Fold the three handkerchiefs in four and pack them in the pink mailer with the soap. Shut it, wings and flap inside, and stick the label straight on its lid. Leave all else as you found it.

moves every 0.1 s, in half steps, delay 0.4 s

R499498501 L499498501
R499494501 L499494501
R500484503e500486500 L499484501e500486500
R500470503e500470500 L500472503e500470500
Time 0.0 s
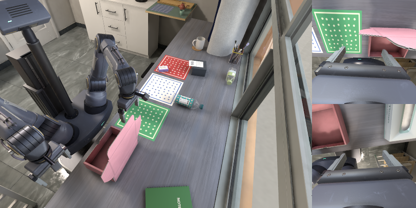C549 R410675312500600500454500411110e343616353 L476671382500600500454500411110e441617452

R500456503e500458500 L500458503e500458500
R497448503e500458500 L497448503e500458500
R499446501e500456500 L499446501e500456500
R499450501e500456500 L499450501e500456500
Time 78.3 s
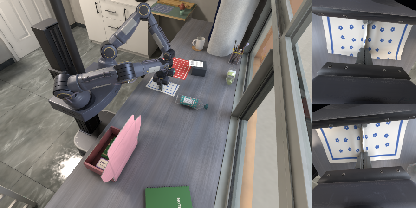C549 R520723481504599509591500459002e467637421 L529723500496599490409500541003e487611542

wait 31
R496474498e498492492 L496476500
R496444498e493478488 L494446501
R496420498 L496420500500500500495
R496414498 L496412500
R497400499 L500400500
R496390498 L499390498
R492390491 L493390492501500502500
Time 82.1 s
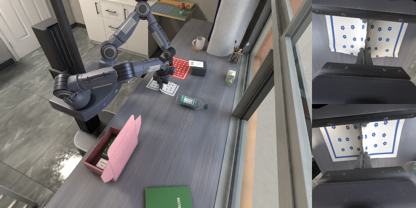C549 R520720480504599509591500459002e467635419 L528720500496599490409500541002e484608542

R484394479 L485394481
R464416454499500498500e469450449 L465416455500500500500
R448446428498500497500 L447444431499500498500
R438466411 L437466414498500497500
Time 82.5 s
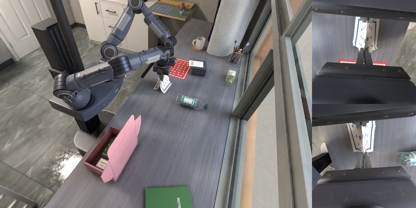C549 R519698480504599510591500459002e463626419 L528698500496599490409500541002e474599542

R434476409499500498500 L434476409498500497500
R433482411498500497500 L435482410498500497500
R433482411 L433482411498500497500
R431480408499500498500e424462423 L431480408498500497500
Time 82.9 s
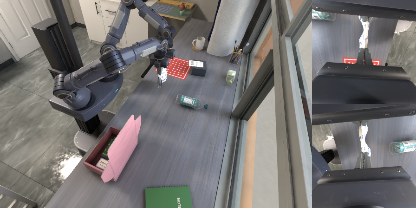C549 R513681472506599509591498459002e456614409 L522680492496599490409500541002e465592538

R433480407498500497500e418466429 L431480408498500497500
R434482409 L434482409
R433482411497500499500 L432484410498500497500
R433482407497500499500 L433482407e533506461
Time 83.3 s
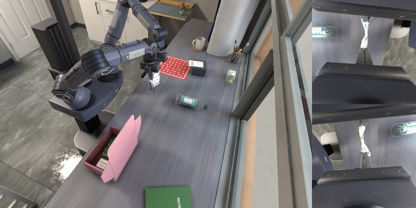C549 R500676453508599508591496459002e442603392 L509676473499599489409503541002e461589534

R435482406498500497500 L435484406498500497500
R442486406497500495500 L441488405498500497500
R446490402497500495500 L445490400497500495500
R452492396496500493500 L452494396495500491500
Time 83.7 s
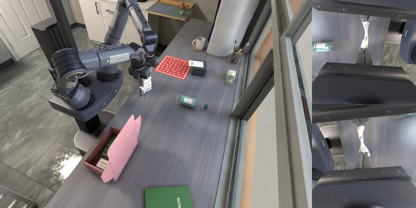C549 R486672434511599507591493459002e423596378 L495672454501599488409506541002e464588528

R458496395495500491500 L460496394494500490500
R462498393493500492500 L464498392494500490500
R466500393493500492500 L465500394494498490500
R467500394494500490500 L466502393494498490500
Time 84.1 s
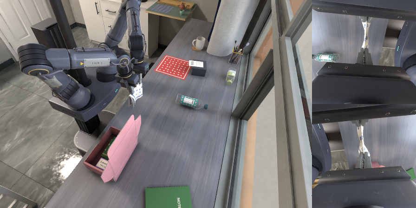C549 R473669413514599506591489459002e398590375 L482669433504599487409509541002e471590516

R465498394494500490500 L465502391494500490500e496526396
R466498395494500490500 L466502393496500489500
R466498393494500490500 L468502392496500489500
R465498391494500490500 L465502391494500490500
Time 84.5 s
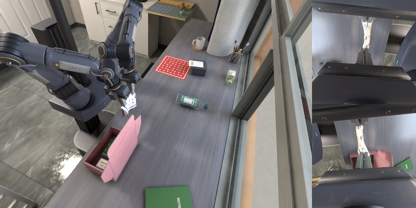C549 R466669394520598503590483460002e380585383 L475668414510598484410516541002e474592497

R465498394493500492500 L466500393494500490500
R466498395492500491500 L467500394494500490500
R467500401494500490500 L470502399494500490500
R479498438 L479502436
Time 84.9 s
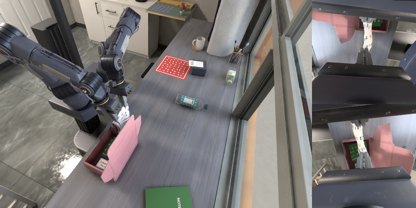C549 R459669368528596500588474460002e374582392 L467668388518596481412525540002e471598475

R493498479 L493502476497500495500
hold
hold
hold
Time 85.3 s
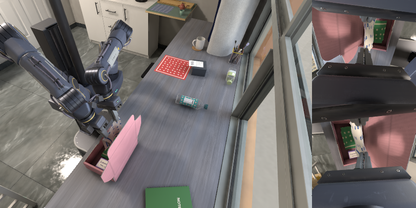C549 R452669348534594496586467461002e374582392 L461668368524595478413531539002e461605456

hold
hold
R500498504 L500498504
hold
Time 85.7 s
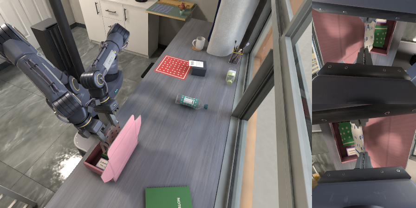C549 R451669343535593496586466461002e375582391 L459668363526593476414534538002e459606453

R500498504
L499500503
hold
hold
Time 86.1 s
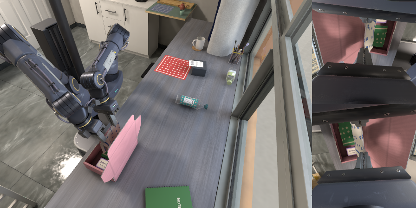C549 R451669343535593496586466461002e375582391 L459668363526594476414534539002e459607453

hold
hold
hold
hold
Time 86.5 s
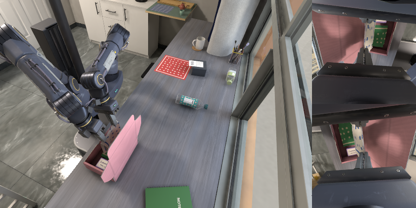C549 R451669343535593496586466461002e375582391 L460669363526594476414534538002e459607453

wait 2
R518522499497498490500 L516522500498500492500
R536544498493498483500 L533544497493500483500e510510497
R542556497491500480500 L544558496491500480500
R543554499490500478500 L542556497490500478500
R538554499489500476500e508520449 L538554499489500476500
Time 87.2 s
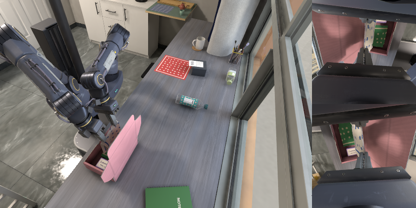C549 R451669343535593496586466461002e375582391 L460669363526594476414534538002e459607453

R532556500490500478500 L532558500490500478500
R511558503494500490500 L515560503
R492558509499500503500 L493562508501498502500
R473556518507500517500 L472558516507500517500
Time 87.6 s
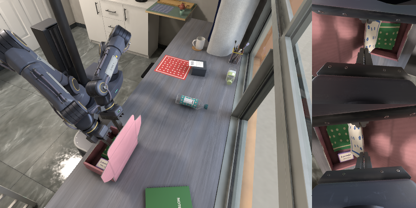C549 R459680342548587491580452464002e377585384 L468679361538588471419547536002e461608453

R459554521511500528500 L460554523512500525500
R453552522513500532500 L454550524512500530500
R449552524513502532500 L449554524514500533500
R449552524513502532500 L448552523514500533500
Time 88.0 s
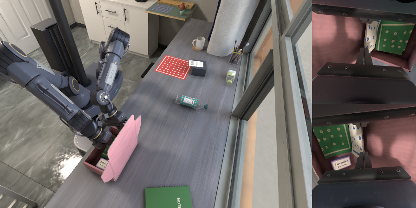C549 R463693342554583488576445466002e379590374 L471692361546583468424555534002e460611450

R453548522513500532500 L453548522513500532500
R460542518510500526500 L461544520512500525500e530540492
R466538517510500522500 L466540517510500522500
R469538515509500520500 L468538516508500523500
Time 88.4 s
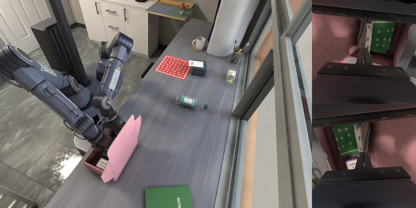C549 R454704347536593496586465462002e385591371 L462704366528593476414535538002e464616448

R473534513507500521500 L473534513507500521500
R483522510505500513500 L483522510505500513500
hold
R499498503500500500500
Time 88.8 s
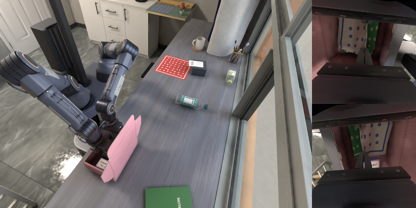C549 R445714350517598504590486460002e390594366 L453714370509599485409514540002e470624446

hold
hold
hold
hold
